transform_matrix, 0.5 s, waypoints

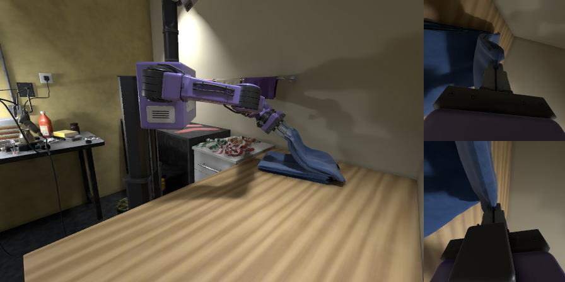R 598 47 1014, 76 -31 -58, 53 -22 82, 8. L 665 212 1011, 75 -31 -58, 54 -22 81, 7. Base. Camera 294 -882 1230, -6 96 -26, 100 7 1
right matrix: 0.380 0.533 0.756 0.598 0.925 -0.220 -0.310 0.047 0.001 0.817 -0.576 1.014; gripper: 0.008
left matrix: 0.377 0.537 0.754 0.665 0.926 -0.217 -0.309 0.212 -0.002 0.815 -0.579 1.011; gripper: 0.007
base: 0.000 0.000 0.000

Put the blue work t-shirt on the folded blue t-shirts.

right matrix: 0.378 0.632 0.677 0.528 0.926 -0.262 -0.273 0.075 0.005 0.730 -0.684 0.938; gripper: 0.004
left matrix: 0.388 0.635 0.668 0.596 0.922 -0.264 -0.284 0.242 -0.004 0.726 -0.688 0.935; gripper: 0.004
